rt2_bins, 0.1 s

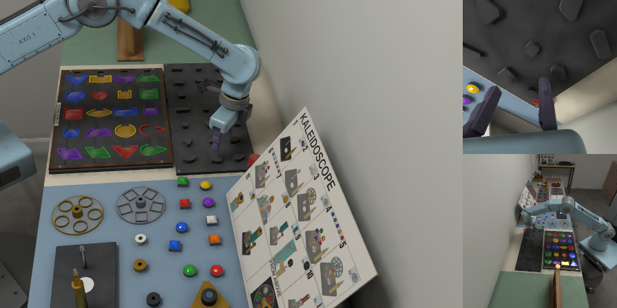R 534 -417 855, -5 4 -100, 95 32 -4, 57. Base. Camera -188 -1061 1672, 56 48 -68, 71 -70 8

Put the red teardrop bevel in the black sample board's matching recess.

0 135 115 127 126 126 120 54 128 128 128
